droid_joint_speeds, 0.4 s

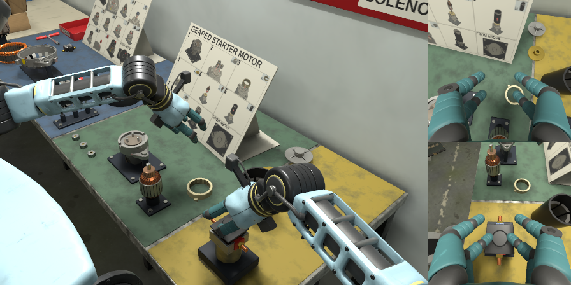R joints 66 53 -75 118 -93 53 -109, 442 -43 983, 14 63 -76, 98 -21 0, 48, tips 19 -32 131, 19 32 131, -19 20 131, -19 -20 131. L joints 64 44 -62 102 -131 77 -44, 603 178 1011, 57 -6 -82, -10 -99 1, 47, tips 19 32 131, 19 -32 131, -19 -31 131, -19 32 131. Torso joints 730. Base. Camera 3 -335 1533, 66 48 -58, 59 -81 0

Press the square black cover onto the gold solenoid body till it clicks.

[-0.01, 0.00, -0.01, 0.00, -0.02, -0.01, 0.00, 0.57, 0.000, 0.000, 0.000, 0.000, 0.000, 0.000, 0.000, 0.000, 0.000, 0.000, 0.000, 0.000, 0.00, 0.00, 0.00, 0.00, 0.00, 0.00, 0.00, 0.57, 0.000, 0.000, 0.000, 0.000, 0.000, 0.000, 0.000, 0.000, 0.000, 0.000, 0.000, 0.000, 0.000, 0.000, 0.000, 0.000]
